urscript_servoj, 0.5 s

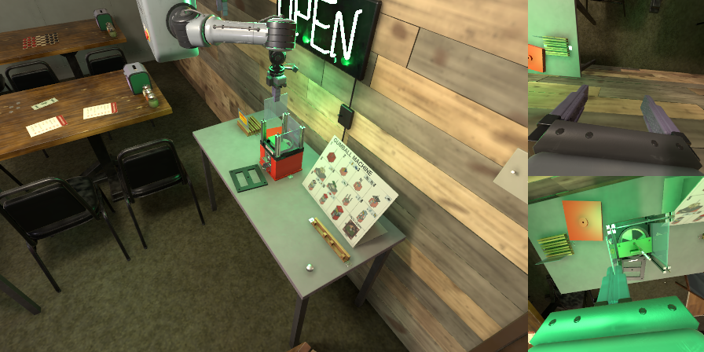R joints 99 49 -116 120 -71 -5 -26, 394 -241 1109, 0 0 -100, 9 -100 0, 2. L joints -12 122 4 107 -70 27 117, 395 506 1293, 0 0 -100, 0 100 0, 94. Torso joints 626. Base. Camera -184 -1399 1854, 29 66 -70, 91 -41 0
servoj([1.7202, 0.8600, -2.0177, 2.1025, -1.2327, -0.0853, -0.4573]) # right
rq_move(250) # right
servoj([-0.2114, 2.1359, 0.0743, 1.8732, -1.2304, 0.4731, 2.0387]) # left
rq_move(0) # left
set_torso([0.626])
set_base([0.000, 0.000, 0.0000])

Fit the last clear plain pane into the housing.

servoj([1.6038, 0.8297, -2.0520, 2.0207, -1.1438, -0.1765, -0.5160]) # right
rq_move(255) # right
set_base([0.000, 0.000, -0.0005])
